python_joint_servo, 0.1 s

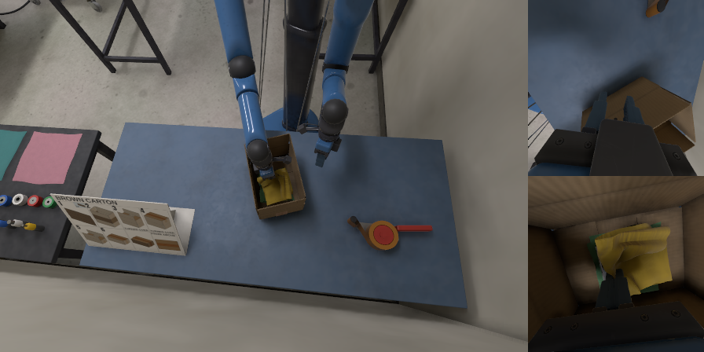R joints -39 30 60 8 -86 89, 484 147 73, -4 15 -99, 77 63 6, 3. L joints 17 -12 133 0 -104 74, 379 308 186, 27 8 -96, 96 1 27, 31. Torso joints 767. Base. Camera 792 347 1067, -28 -21 -94, -47 88 -6
right.servo_j([-0.672, 0.518, 1.041, 0.144, -1.503, 1.548])
right.gripper.move(0.003)
left.servo_j([0.300, -0.216, 2.325, 0.001, -1.821, 1.297])
left.gripper.move(0.031)
torso.move(0.767)
base.move(0.000, 0.000, 0.000)

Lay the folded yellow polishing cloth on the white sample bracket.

right.servo_j([-0.672, 0.507, 1.036, 0.144, -1.508, 1.549])
right.gripper.move(0.000)
